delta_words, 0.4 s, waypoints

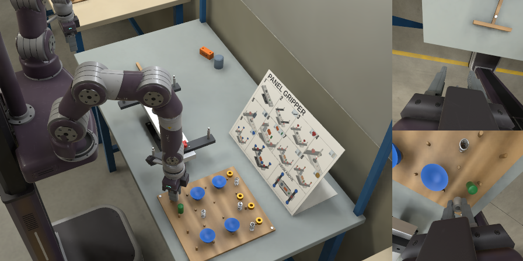R -68 1412 977, 0 100 0, -32 0 -95, 20. L -497 1281 1614, 0 100 0, 43 0 -90, 52. Base. Camera 1448, 0 74 67, 100 0 0

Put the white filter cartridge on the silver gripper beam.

R left 7 up 60 away 34 ccw 7 close 20 L right 0 B500500500
